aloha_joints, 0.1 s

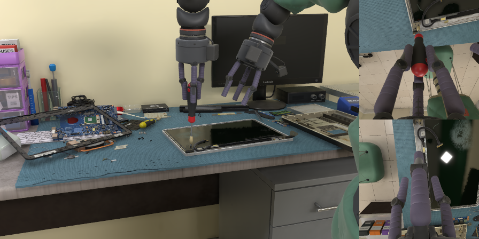R joints -11 63 10 47 6 59 -113, 702 51 150, 1 42 -91, 86 47 23, 51. L joints -2 50 9 60 -24 58 -145, 696 172 162, 8 -1 -100, 36 -93 3, 25. Torso joints 204. Camera -185 429 364, 93 -24 -28, -25 -97 -2
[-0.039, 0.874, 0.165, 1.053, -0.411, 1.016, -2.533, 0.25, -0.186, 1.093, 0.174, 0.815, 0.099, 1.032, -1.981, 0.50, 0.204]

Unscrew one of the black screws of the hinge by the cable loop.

[-0.037, 0.882, 0.153, 1.059, -0.411, 1.018, -2.900, 0.00, -0.186, 1.093, 0.174, 0.815, 0.099, 1.032, -1.981, 0.50, 0.204]
